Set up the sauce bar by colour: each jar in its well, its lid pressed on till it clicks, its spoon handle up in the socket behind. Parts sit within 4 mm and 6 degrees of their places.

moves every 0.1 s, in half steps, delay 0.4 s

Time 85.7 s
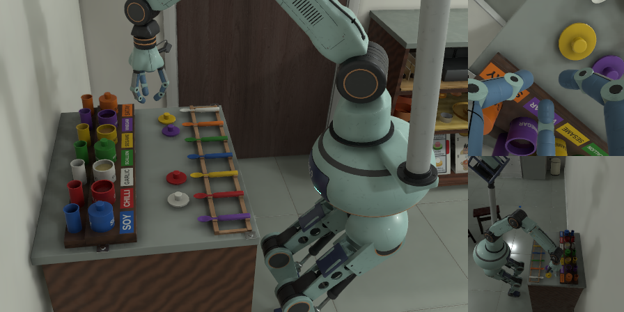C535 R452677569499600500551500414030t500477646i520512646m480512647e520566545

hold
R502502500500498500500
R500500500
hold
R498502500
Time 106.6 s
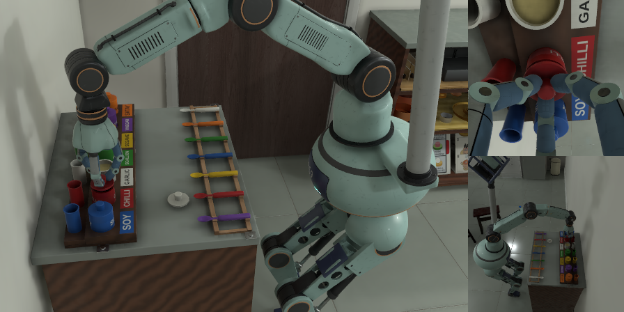C535 R434673471500600500589500455011t500487646i512507646m488507646e510583503

R500534500i466480471
hold
R500522500
R500508500
R500494500
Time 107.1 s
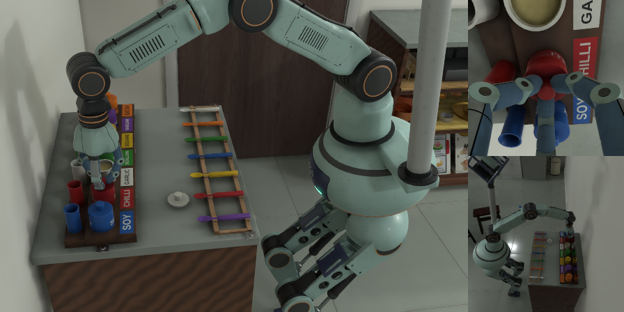C535 R434674471499600499589501455011t500487645i512507645m488507645e510584503

R500482500
R500482500
hold
R500498500
hold
hold
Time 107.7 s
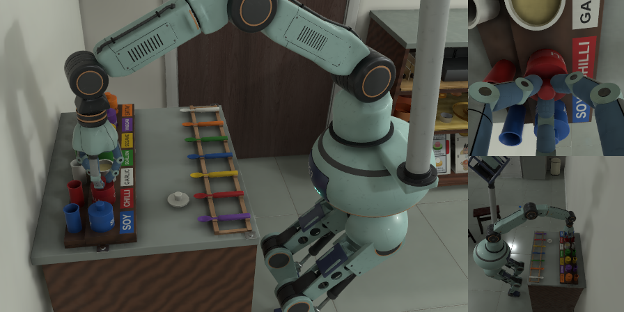C535 R434672471500600500589500455011t500487645i512507646m488507646e510583503

hold
R500506500
R500514500
R500514500
R500508500t500521487i473484479m527485480
Rt500508497i490494495m510494495
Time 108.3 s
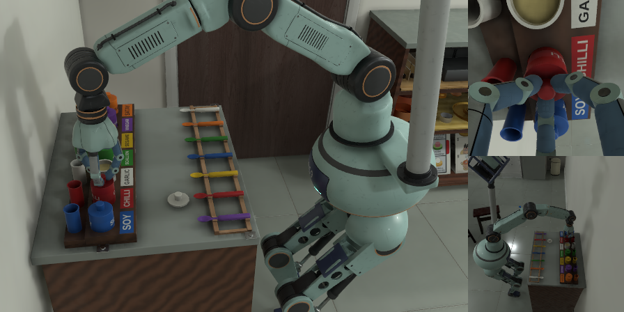C535 R434673471500600499589500455011t500487645i512507646m488507646e510583503

R500500500t500499500i501500500m499500500
Rt500497500i502502500m497502500
Rt500495500i504502500m496502500
Rt500492500i507504500m494504500
Rt500491500i508504500m493504500
Rt500491500i507504500
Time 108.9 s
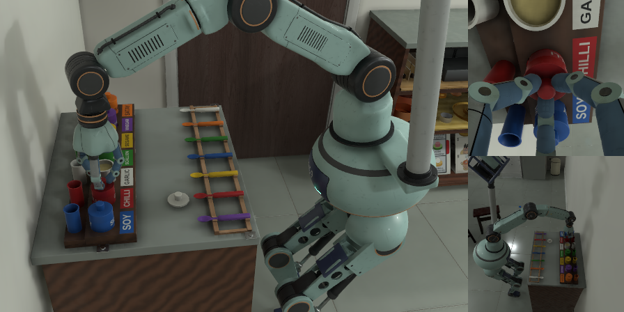C535 R434674471500600500589500455015t500485646i514508646m486508646e510584503

R500498500t500494501i505503501m497502501
R502488500t500500501i502501501
R506476500t500503501i499499501m500500501
R518470502
R532468506t500502500i498499500
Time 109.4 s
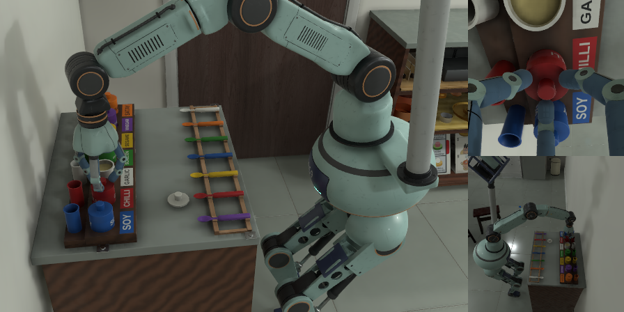C535 R434674471500600500589500455035t500474646i522513646m479512646e510584503

R556480511500498500500
R578498513
R588516515500496500500m501500500
R588528515
R584538515502498498500
